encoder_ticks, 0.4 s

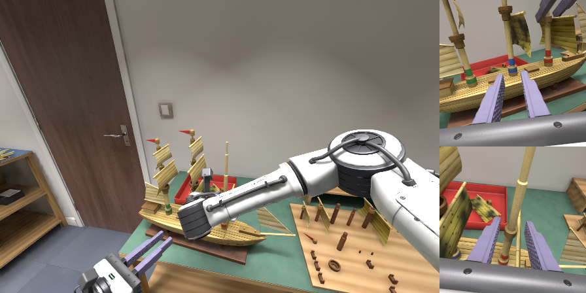R joints 101 8 -118 96 44 -92 -59, 610 -103 236, 78 -38 -50, -43 -90 2, 43. L joints 10 43 -38 103 -42 5 81, 546 106 146, 75 -66 -9, -66 -75 0, 30. Torso joints 390. Base. Camera 161 -14 624, 91 -14 -40, -15 -99 0
3201,2144,709,3143,2551,1006,1378,43,2163,2536,1616,3222,1575,2101,2966,30,390,0,0,2048

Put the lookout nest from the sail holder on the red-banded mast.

3208,2145,716,3155,2558,995,1378,47,2162,2536,1616,3223,1575,2101,2966,30,390,0,0,2048
